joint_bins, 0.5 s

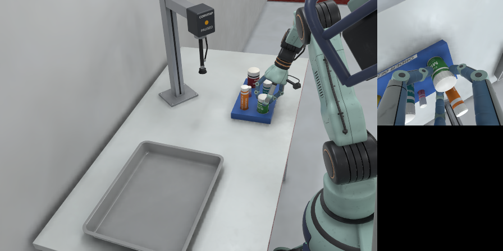R joints 74 33 96 37 62 -126, 210 -457 80, 35 21 -91, 79 45 41, 38, tips 0 -24 145, 25 14 146, -25 14 146. Torso joints 235. Camera 176 775 950, 22 -75 -63, -97 -21 -8

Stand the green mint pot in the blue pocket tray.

127 131 129 130 124 125 43 128 126 128 141 128 135 115 128 135 128
